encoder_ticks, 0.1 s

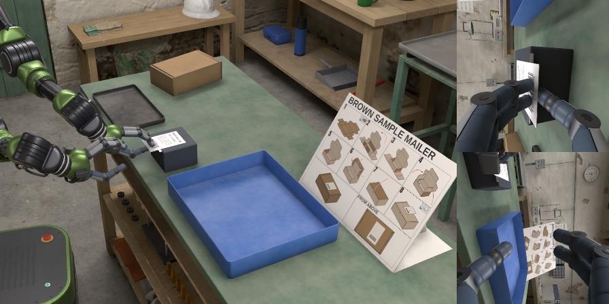R joints 64 1 113 46 -98 -66, 456 -500 1009, 96 26 -7, 7 2 100, 50, tips 0 -34 146, 12 33 147, -12 33 147. L joints -63 42 46 -28 -77 70, 548 -326 928, 94 5 -34, -34 -1 -94, 0, tips 0 10 146, 12 -7 147, -12 -7 147. Torso joints 628. Base. Camera 401 -1859 1878, 21 81 -54, 97 -25 0
2774,2055,3330,2566,931,1301,50,0,-34,146,12,33,147,-12,33,147,1330,2530,2571,1726,1176,2842,0,0,10,146,12,-7,147,-12,-7,147,628,0,0,2048

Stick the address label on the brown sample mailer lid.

2774,2055,3330,2566,931,1301,50,0,-34,145,12,33,147,-12,33,147,1330,2531,2570,1726,1175,2842,0,0,0,141,12,2,143,-12,2,143,628,0,0,2048
